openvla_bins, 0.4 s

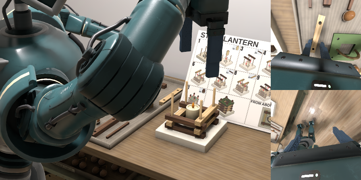R 109 -58 782, 1 90 44, 26 42 -87, 110. L 16 37 1627, -1 90 44, -69 -32 65, 29. Base. Camera 799, -1 -90 -44

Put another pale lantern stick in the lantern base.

128 128 128 128 128 128 255 128 147 135 128 130 129 67 128 128 128
